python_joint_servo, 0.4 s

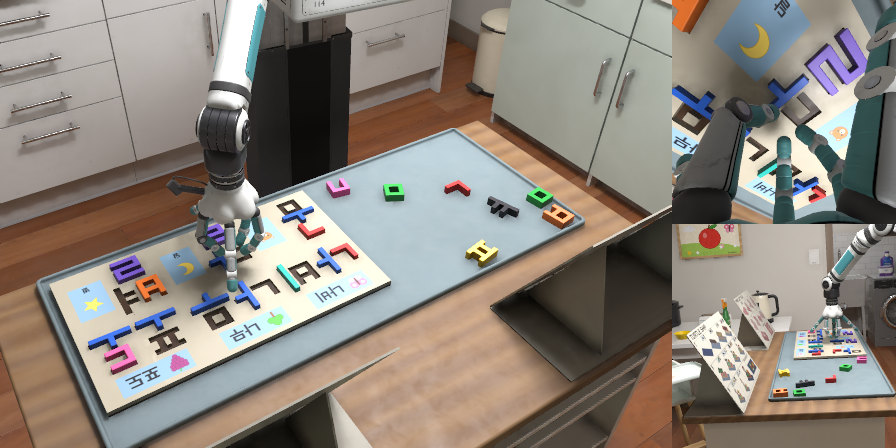R joints 39 65 68 -2 46 -126, 571 -423 863, -1 -3 -100, 2 100 -3, 28, tips 0 -22 146, 111 -36 131, 13 18 147, -13 18 146, -112 -36 130. Torso joints 785. Base. Camera 1476 -678 1698, -68 35 -65, 45 89 1
arm.servo_j([0.682, 1.142, 1.182, -0.039, 0.807, -2.202])
arm.gripper.move(0.028)
arm.move_thumb(0.000, -0.022, 0.146)
arm.move_index(0.111, -0.036, 0.131)
arm.move_middle(0.013, 0.018, 0.147)
arm.move_ring(-0.013, 0.018, 0.146)
arm.move_little(-0.112, -0.036, 0.130)
torso.move(0.785)
base.move(0.000, 0.000, 0.000)

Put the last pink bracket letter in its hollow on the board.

arm.servo_j([0.601, 0.939, 1.584, -0.034, 0.613, -1.557])
arm.gripper.move(0.027)
arm.move_index(0.113, -0.036, 0.129)
